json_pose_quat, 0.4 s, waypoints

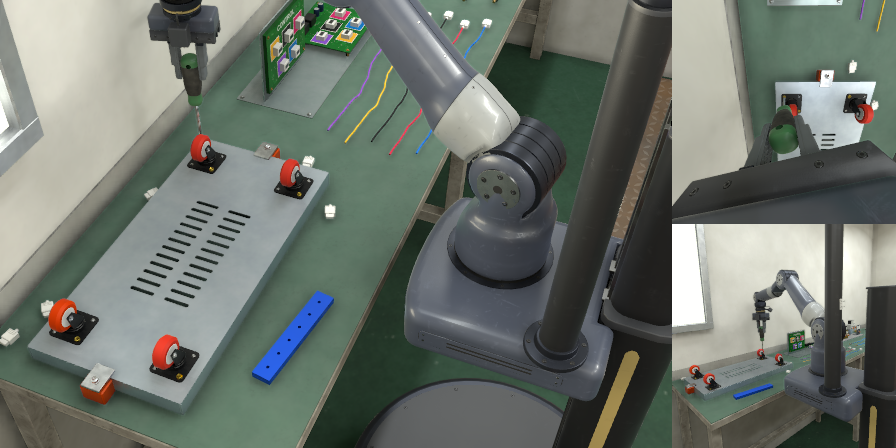R 664 -118 184, 0 0 -100, -96 -29 0, 31. Base. Camera -57 944 1049, 27 -66 -70, -92 -39 0
{"arm": {"position": [0.664, -0.118, 0.184], "rotation": [0.001, 0.803, -0.596, -0.001], "gripper": 0.031}, "base": [0.000, 0.000, 0.000]}

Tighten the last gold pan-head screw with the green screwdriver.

{"arm": {"position": [0.664, -0.117, 0.180], "rotation": [0.002, 0.961, -0.278, -0.001], "gripper": 0.021}}
